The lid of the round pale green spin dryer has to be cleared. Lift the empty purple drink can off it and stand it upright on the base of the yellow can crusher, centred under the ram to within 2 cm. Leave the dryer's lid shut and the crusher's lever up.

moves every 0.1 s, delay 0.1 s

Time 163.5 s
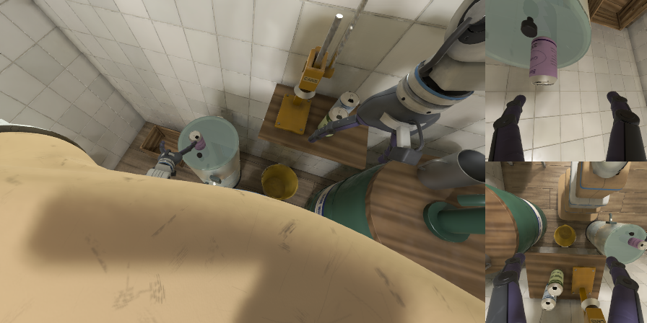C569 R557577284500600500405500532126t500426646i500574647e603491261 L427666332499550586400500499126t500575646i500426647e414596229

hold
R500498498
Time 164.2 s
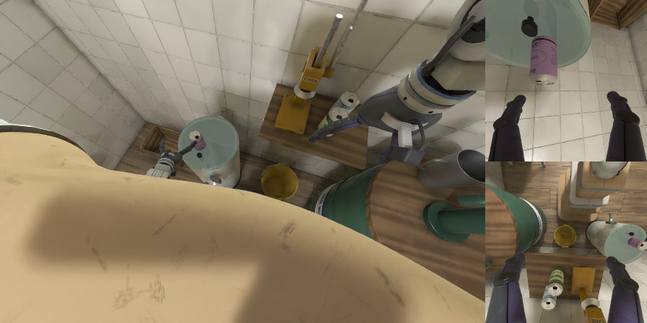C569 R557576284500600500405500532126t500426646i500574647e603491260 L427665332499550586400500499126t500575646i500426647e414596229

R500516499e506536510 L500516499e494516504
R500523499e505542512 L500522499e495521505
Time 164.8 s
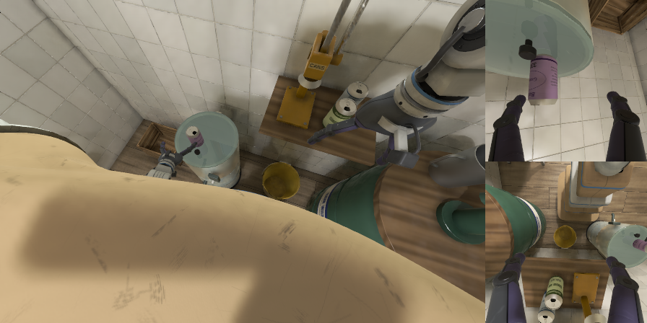C569 R557578283500600500405500532126t500426646i500574647e606500265 L427667332499550587400500499126t500575646i500426647e411595231

R500512498e500516498 L500512499e494517500
Le495508500
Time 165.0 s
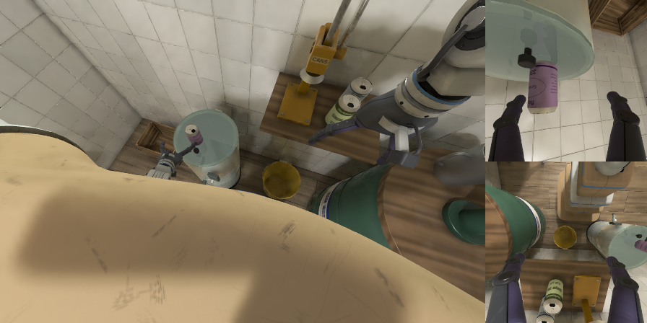C569 R557577283500600500405500532126t500426646i500574647e606499265 L427666332499550586400500499126t500575646i500426647e410595231

hold
hold
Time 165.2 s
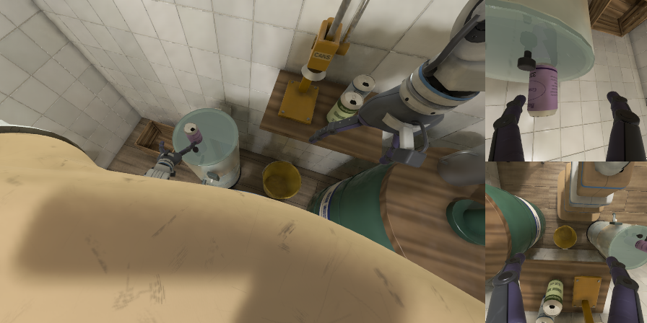C569 R557576283500600500405500532126t500426646i500574647e606500264 L427665331499550586400500499126t500575646i500426647e409595230

hold
hold
L507500502t500492500i500508500
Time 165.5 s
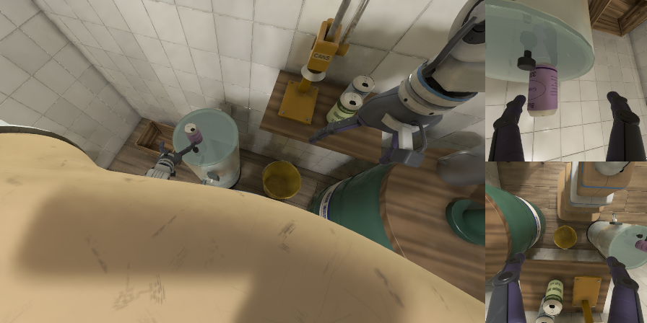C569 R557576283500600500405500532126t500426646i500574647e605500265 L427665331499550586400500499126t500575646i500426647e409595231

L514501506t500488500i500512500
L521502510t500489500i500511500
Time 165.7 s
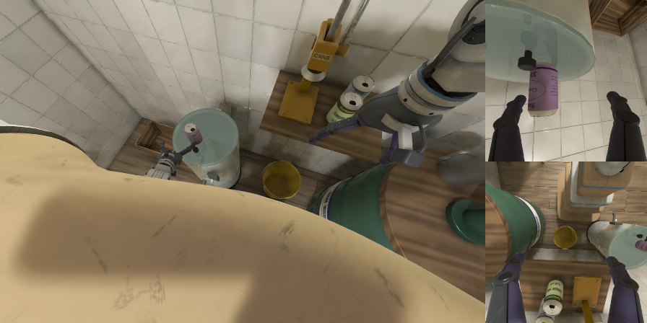C569 R557576283500600500405500532126t500426646i500574647e606500265 L428665332499550586400500499126t500572646i500428647e410596231

L526503513t500492500i500511500
L525502516t500494500i500511500
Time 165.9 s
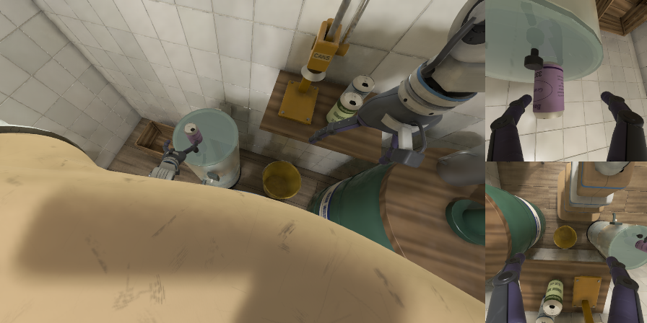C569 R557576283500600500405500532126t500426646i500574647e605500265 L432666334499550586400500499109t500563646i500437647e413597233

L520501518t500495500i500511500
L512500519t500494500i500511500
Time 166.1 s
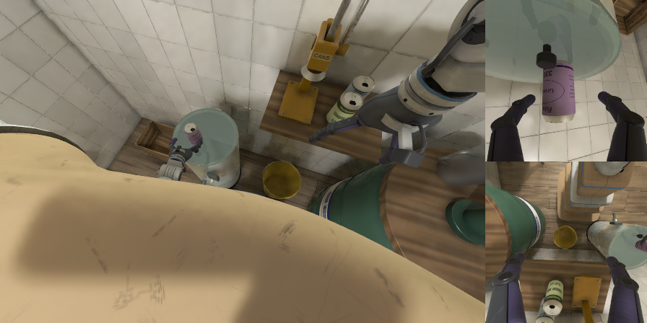C569 R557576283500600500405500532126t500426646i500574647e605500265 L438667338499550587400500499099t500559647i500444647e417600236

L504499518t500493500i500511500
L500499514t500492500i500511500
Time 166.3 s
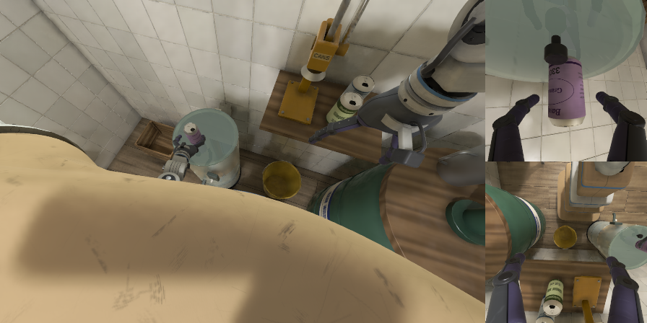C569 R557576283500600500405500532126t500426646i500574647e605500265 L441667342499550587400500499089t500556646i500450647e420601240

L500499509t500492500i500510500
L500499504t500492500i500505500
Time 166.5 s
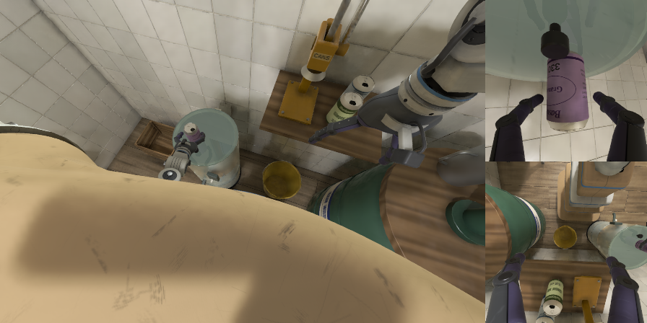C569 R557576283500600500405500532126t500426646i500574647e605500265 L441667346499550587400500499077t500551646i500457647e420602242

Lt500492500i500504500
L500498499501500500500t500492500
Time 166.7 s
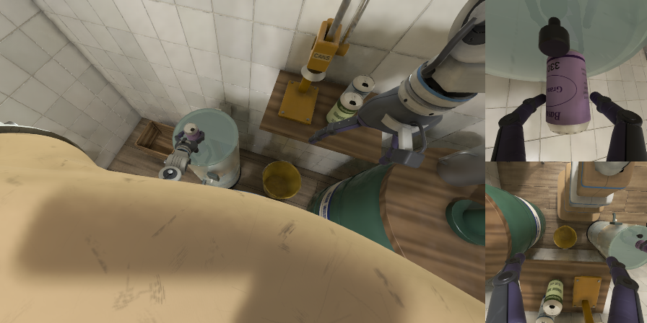C569 R557576283500600500405500532126t500426646i500574647e605500264 L441667347499550586400500499067t500546646i500462647e420602243

Lt500502500i500503500
Lt500495499i500516497
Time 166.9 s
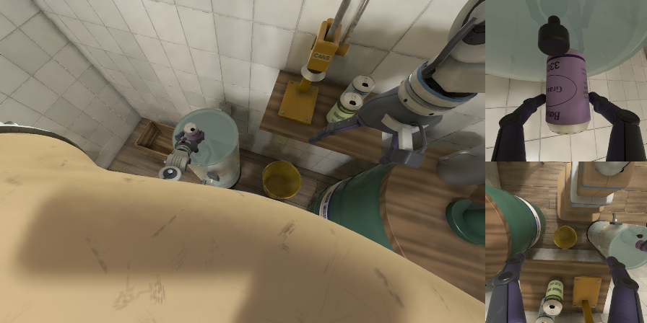C569 R557576283500600500405500532126t500426646i500574647e605500265 L441667347499550587400500499063t500542647i500462647e420602243

Lt500486498i500528493
Lt500479496i500530491
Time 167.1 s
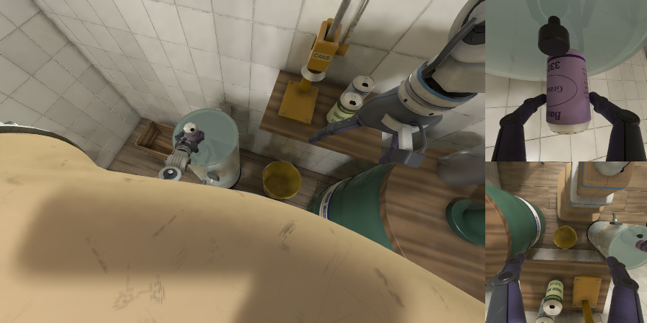C569 R557576283500600500405500532126t500426646i500574647e605500265 L441667347499550587400500499062t500543646i500464647e420602243

Lt500481497i500524494
L500497499t500484497i500521495
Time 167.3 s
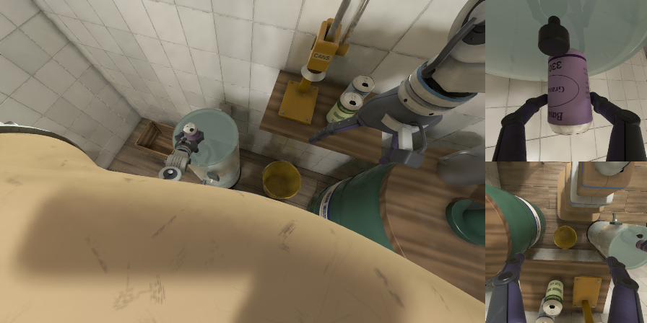C569 R557576283500600500405500532126t500426646i500574647e605500265 L441667347499550587400500499058t500542646i500467646e421602243

L500490499t500487498i500519496
L501480499t500489499i500516497
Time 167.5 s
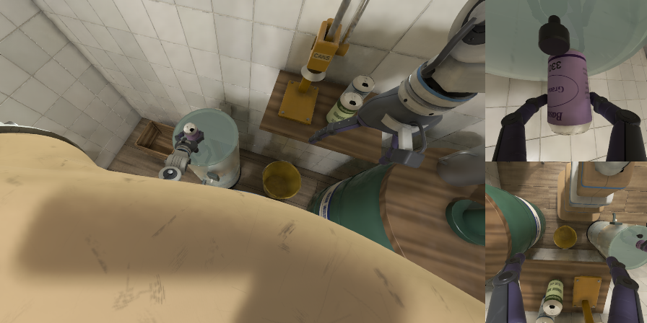C569 R557576283500600500405500532126t500426646i500574647e605500265 L441667347499550587400500499059t500542646i500467646e420602243

L505467500500502500500t500490499i500514497
L511457500500505500500t500491499i500513498
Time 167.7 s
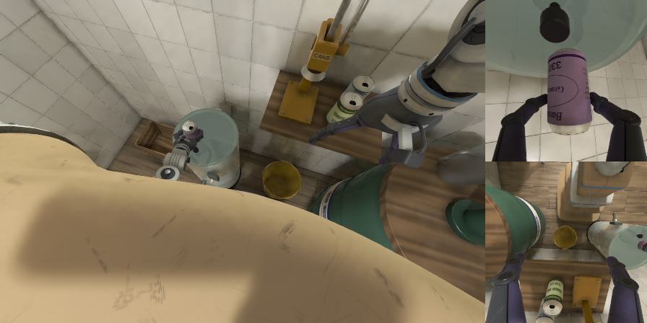C569 R557576283500600500405500532126t500426646i500574647e605500264 L441661347500550587400500500059t500542646i500466646e419602242

L519454501500508500500
L525454502500510500500i500513498
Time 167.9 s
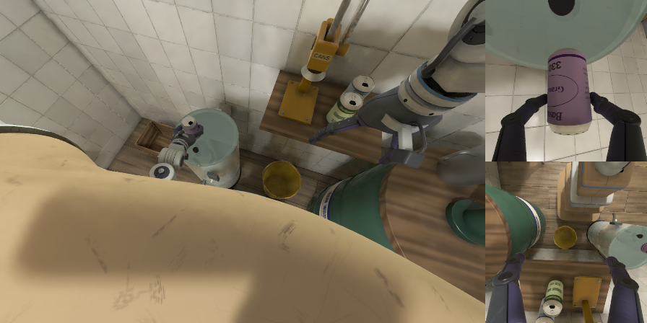C569 R557576283500600500405500532126t500426646i500574647e605500265 L444652347504550586400500504060t500542646i500466646e416600239

L529455502501511500500
L532455502501512500500
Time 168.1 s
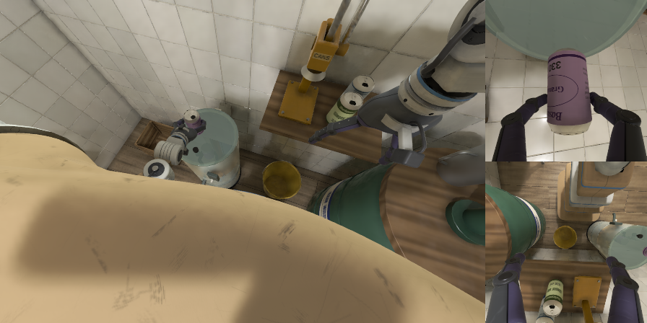C569 R557576283500600500405500532126t500426646i500574647e605500265 L450642348510551586401500512060t500542646i500466647e413599239

L532454502500513500500
L532454502500513500500
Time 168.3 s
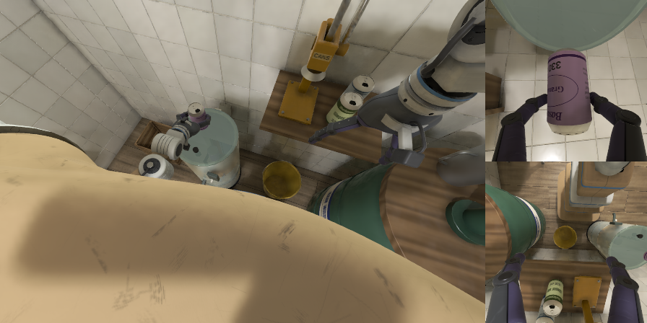C569 R557576283500600500405500532126t500426646i500574647e605500265 L458632348518550585402500521060t500542646i500466647e412599241

L532456502500513499500
L533456502500513499500
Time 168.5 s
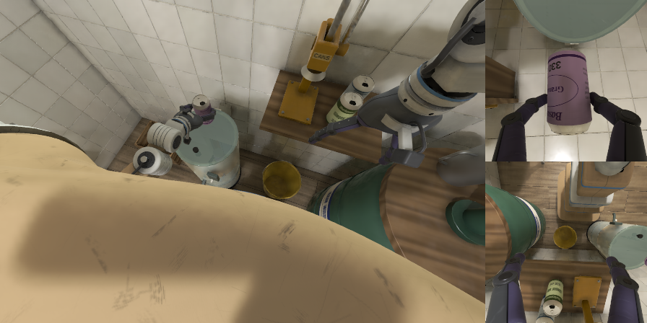C569 R557576283500600500405500532126t500426646i500574647e605500265 L465623349526550582405500530060t500542646i500466647e411600244

L536458502500513500500
L539460503500514500500
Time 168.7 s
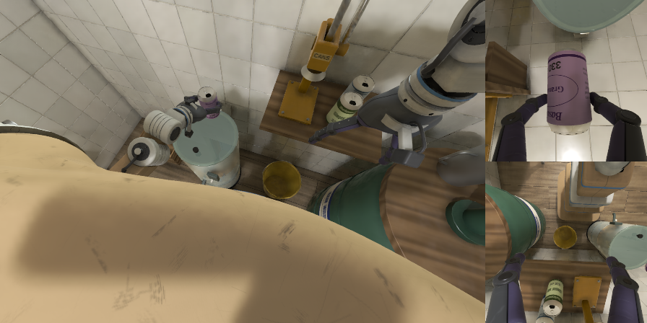C569 R557576283500600500405500532126t500426646i500574647e605500265 L472614349534550579408500539060t500542646i500466647e410600250

L543466503500514499500
L545472502500514499500
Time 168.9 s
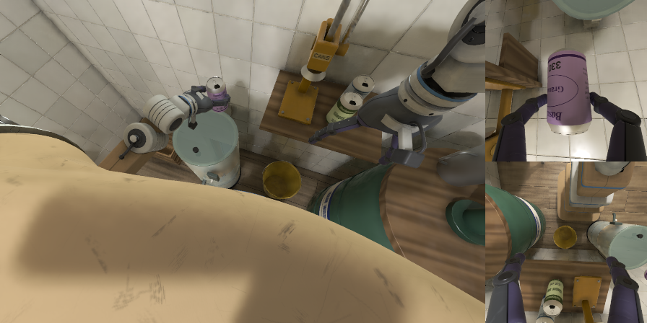C569 R557576283500600500405500532126t500426646i500574647e605500265 L481605350542550576412500548060t500542646i500466647e409600261

L547479502500513500500
L550485503499513500500
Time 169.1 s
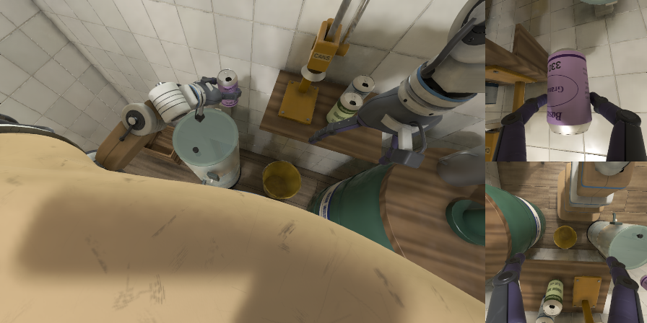C569 R557576283500600500405500532126t500426646i500574647e605500264 L491599351549550572417500556060t500542646i500466647e409598273

L552491503499513500500
L551496502499513500500
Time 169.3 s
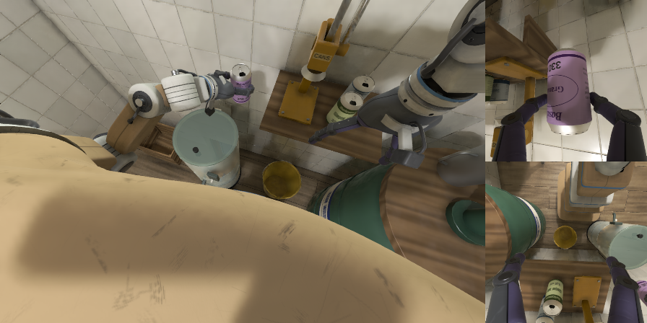C569 R556576283500600500405500532126t500426646i500574647e605500264 L502596352555550567423499563060t500542646i500466647e415596284

L545499502499511499500
L537501501499508499500
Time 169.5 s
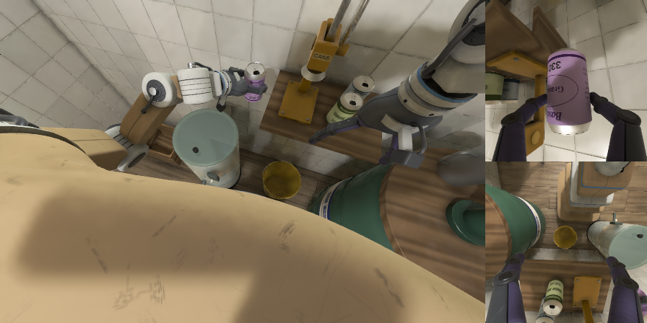C569 R556576283500600500405500532126t500426646i500574647e605499264 L513596352560550562429499570060t500542646i500466647e422595290

L526501501500506499500
L517500500500504500500
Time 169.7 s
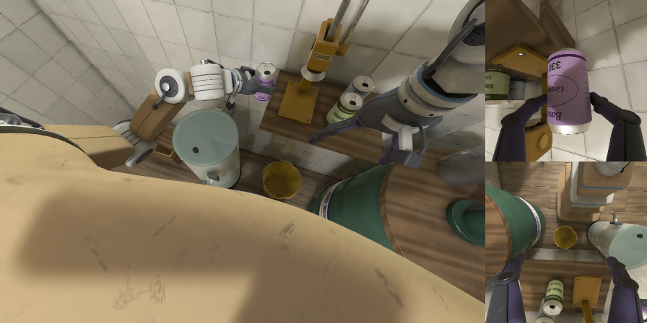C569 R556576283500600500405500532126t500426646i500574647e605499264 L520597353563550559432500574060t500542646i500466647e428594293

L509500499500502500500
hold
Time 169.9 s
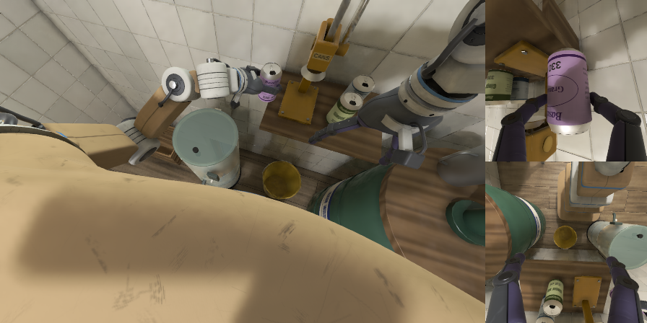C569 R556576283500600500405500532126t500426646i500574647e605499264 L523597353565550557434499575060t500542646i500466647e430593294

hold
hold
hold
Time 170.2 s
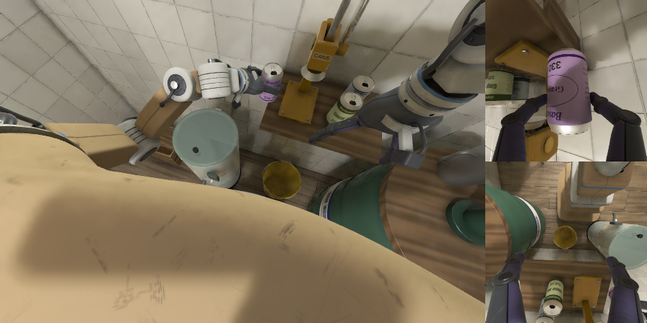C569 R556576283500600500405500532126t500426646i500574647e605499264 L523597353565550557434500575060t500542646i500466647e430593294

L508501498
L517503497
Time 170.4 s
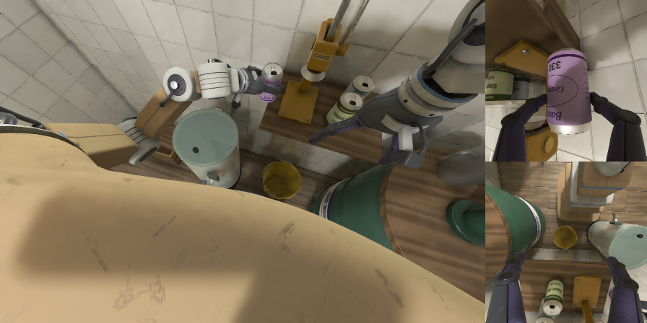C569 R556576283500600500405500532126t500426646i500574647e605499264 L524597353565550557434500575060t500542646i500466647e430593294

L524504495500500499500
L528503494
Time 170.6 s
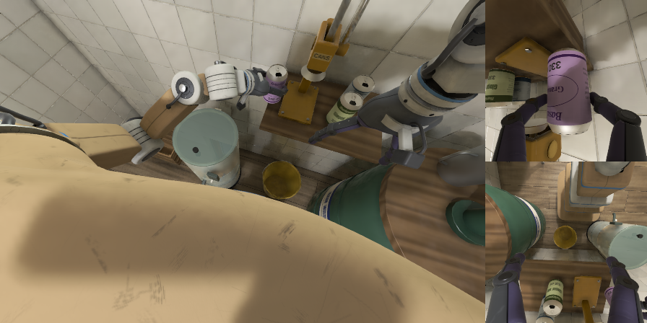C569 R556576283500600500405500532126t500426646i500574647e605499264 L528598352565550557434500575060t500542646i500466647e433593295

L529501494
L528500494
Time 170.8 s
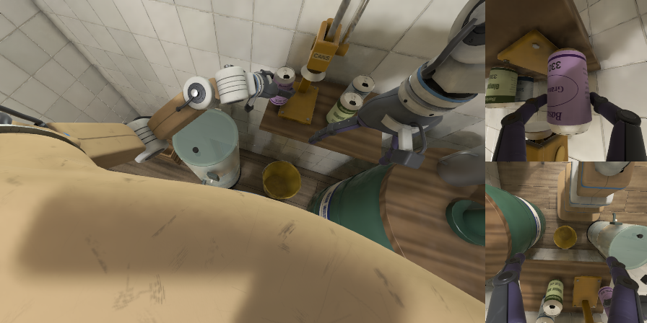C569 R556576283500600500405500532126t500426646i500574647e605499264 L535599351565550557434501575060t500542646i500466647e436593295

L527499494
L527499494
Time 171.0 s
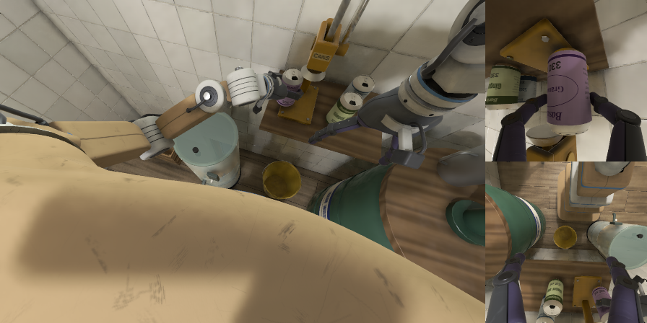C569 R556576283500600500405500532126t500426646i500574647e605499264 L541600350565550557434501575060t500542646i500466647e440592297

L525500494
L520502495
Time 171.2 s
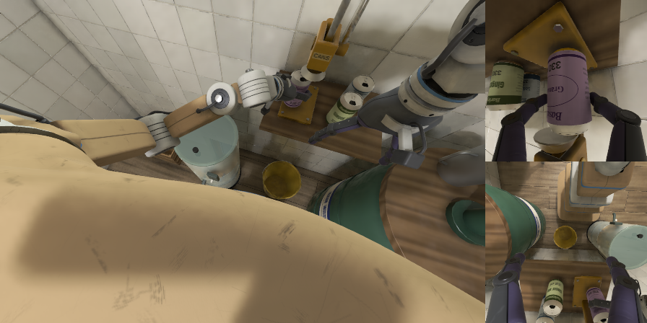C569 R556576283500600500405500532126t500426646i500574647e605499264 L547600349565550557434501575060t500542646i500466647e445591298

L512504497
L504505498
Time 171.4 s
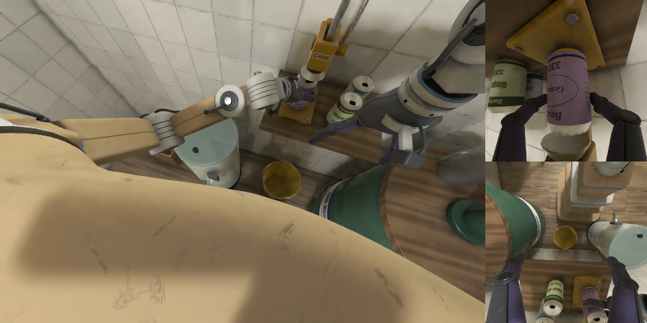C569 R556576283500600500405500532126t500426646i500574647e605499264 L551601349565550557434500575060t500542646i500466647e448589299

L500503499
hold
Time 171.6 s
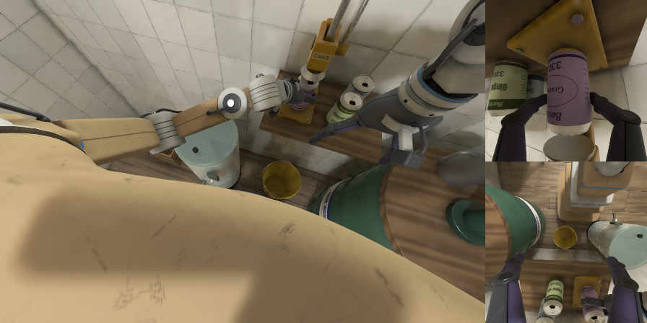C569 R556576283500600500405500532126t500426646i500574647e605499264 L552602349566550557434501575060t500542646i500466647e449589299

hold
L499501499t500493500i500510499
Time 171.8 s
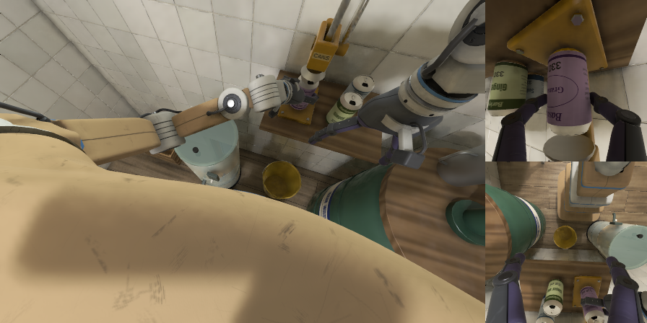C569 R556576283500600500405500532126t500426646i500574647e605499264 L552602349566549557434500575060t500542646i500466647e449589299

Lt500498500i500504500
Lt500501500i500499500
Lt500503500i500497500
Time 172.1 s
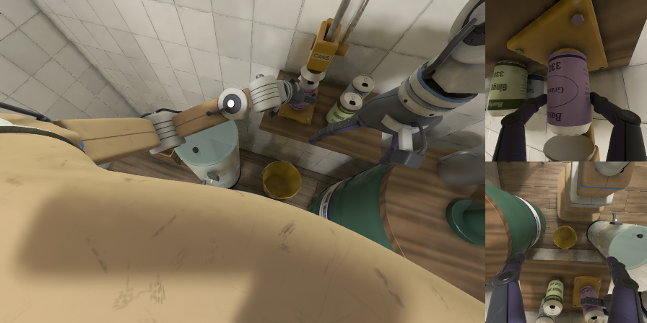C569 R556576283500600500405500532126t500426646i500574647e605500264 L552602349566549557434500575061t500543646i500465647e449589299

Lt500505500i500495500
Lt500517500i500479500
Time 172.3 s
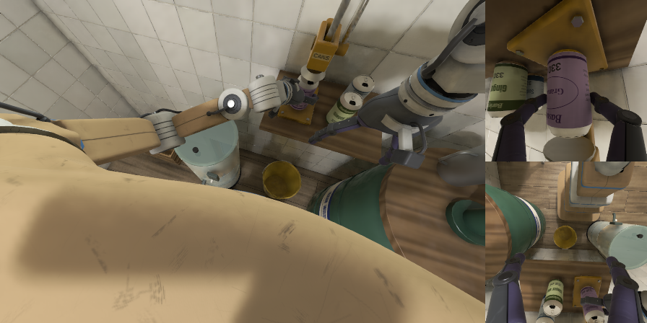C569 R556576283500600500405500532126t500426646i500574647e605500264 L552602349565550557434500575064t500544646i500464647e449589299

Li500478500
Lt500509500
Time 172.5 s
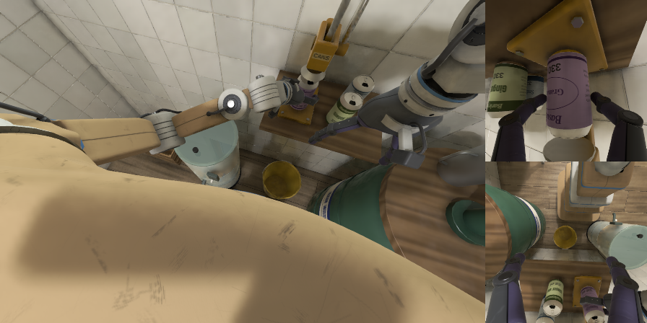C569 R556576283500600500405500532126t500426646i500574647e605499264 L551602349565550557434501575077t500551646i500457647e449589299

Li500493499
hold
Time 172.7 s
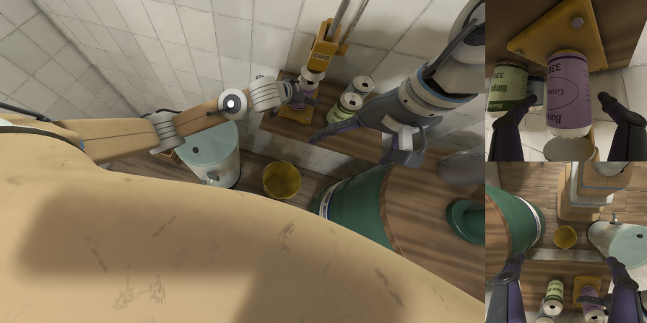C569 R556576283500600500405500532126t500426646i500574647e605499264 L551602349565550557434501575100t500560646i500443647e449589299

hold
hold
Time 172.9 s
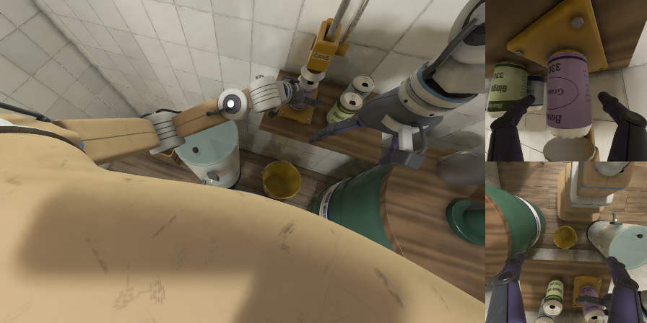C569 R556576283500600500405500532126t500426646i500574647e605499264 L551602349565550557434501575102t500560646i500441647e449589299

L498498498
L492498493
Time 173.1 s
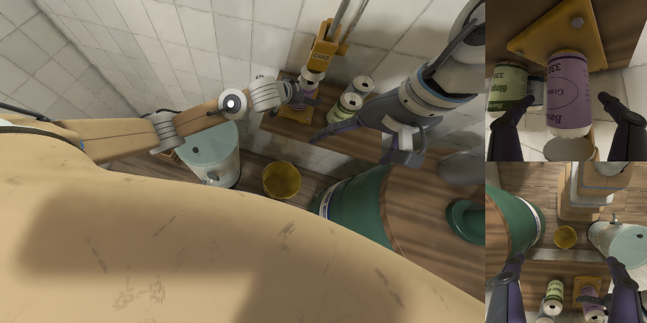C569 R556576283500600500405500532126t500426646i500574647e605499264 L551602349566550557434501575102t500560646i500441647e449589299

L485497487
L478496480e481509492
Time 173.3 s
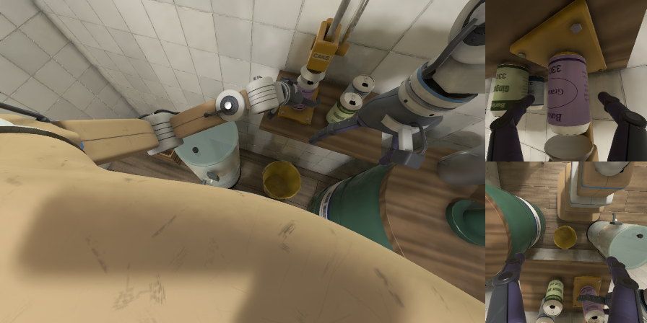C569 R556576283500600500405500532126t500426646i500574647e605499264 L549602347566550557434501575102t500560646i500441647e448590298

L472496475500500501500
L469496473
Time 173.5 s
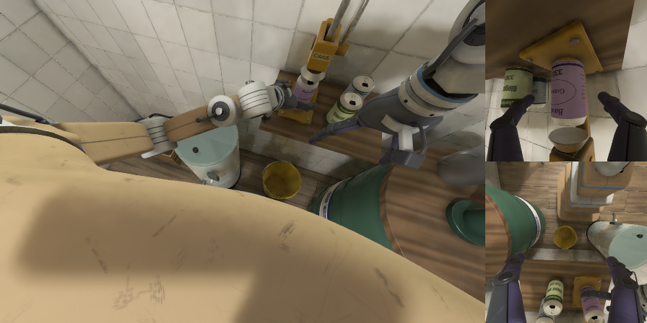C569 R556576282500600500405500532126t500426646i500574647e605499264 L544601342565550557434500575102t500560646i500441647e443591297

L470497474
L472497475
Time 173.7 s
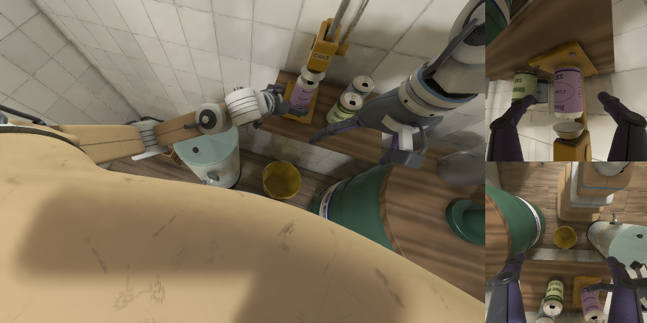C569 R556576283500600500405500532126t500426646i500574647e605500264 L538601336565550557434500575102t500560646i500441647e437593296

L475497478
L481497483
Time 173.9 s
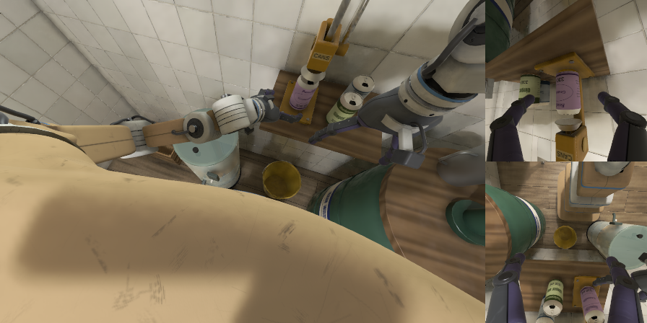C569 R556576283500600500405500532126t500426646i500574647e605500264 L532600331565550557434500575102t500560646i500441647e431592296

L487498488
L494499493
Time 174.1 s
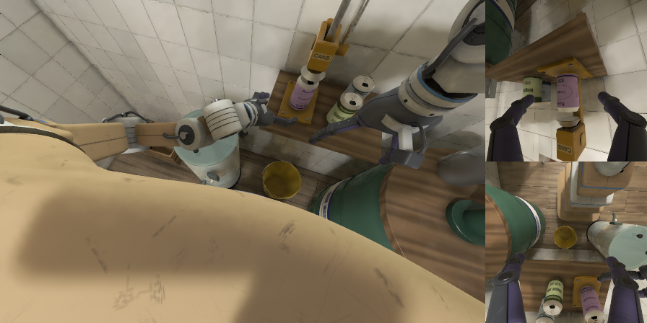C569 R556576283500600500405500532126t500426646i500574647e605500264 L528600328565550557434500576102t500560646i500441647e427590299

hold
hold
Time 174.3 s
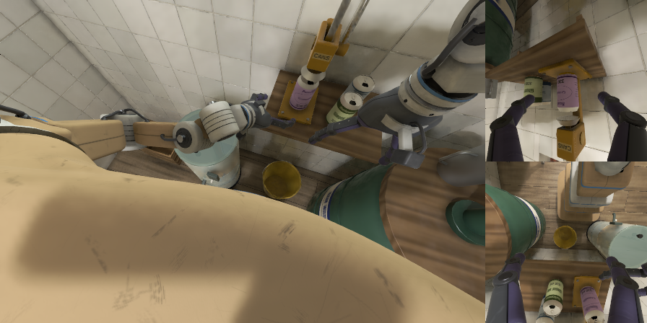C569 R556576283500600500405500532126t500426646i500574647e605500264 L527600328565550557434500575102t500560646i500441647e426589300

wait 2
L499499497
L499499496
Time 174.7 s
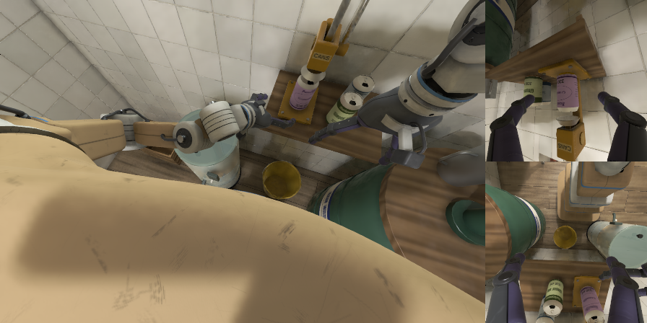C569 R556576283500600500405500532126t500426646i500574647e605500264 L527600328565550557434500575102t500560646i500441647e426589300

hold
hold
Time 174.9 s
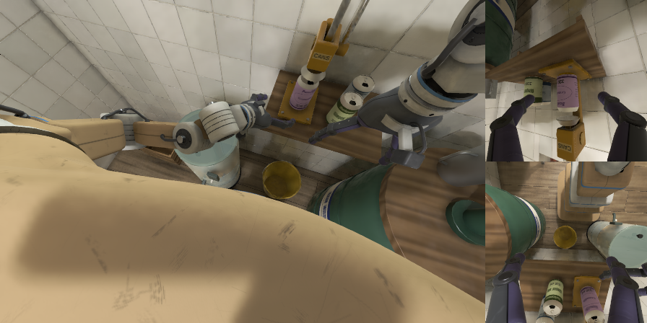C569 R556576283500600500405500532126t500426646i500574647e605500264 L527600327565550557434500575102t500560646i500441647e426589300

hold
hold
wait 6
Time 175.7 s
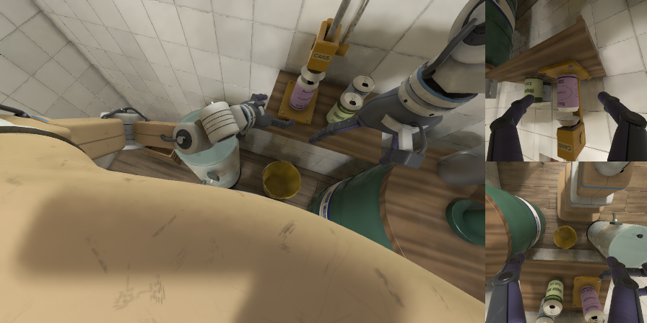C569 R556576283500600500405500532126t500426646i500574647e605500264 L527600327565550557434500575102t500560646i500441647e426589301

hold
hold
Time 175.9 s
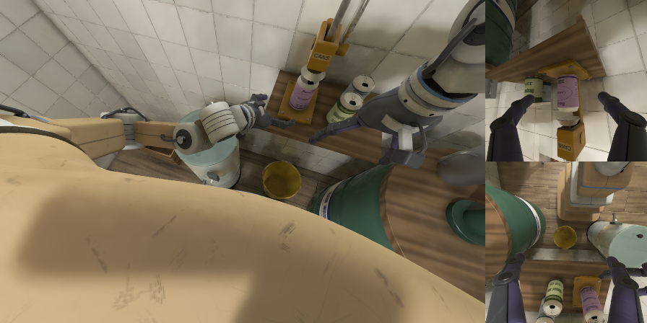C569 R556576283500600500405500532126t500426646i500574647e605500264 L527600327565550557434500575102t500560646i500441647e426589301

hold
hold
